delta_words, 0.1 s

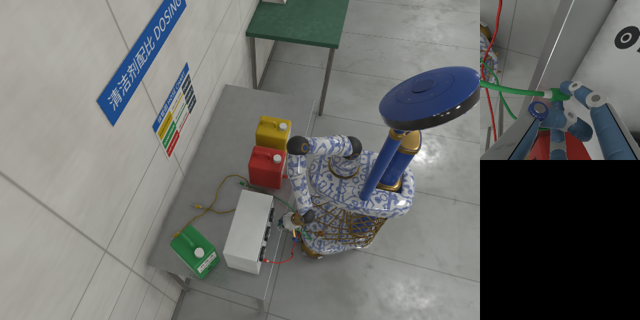R 86 1700 650, -42 89 18, -82 -46 34, 22, tips 0 29 102, 13 1 149, -15 4 150. Base. Camera 2559, -6 85 53, 100 8 0

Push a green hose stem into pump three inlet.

R left 3 away 2 tipaway 0 close 15i485499494m516498494 B500500500
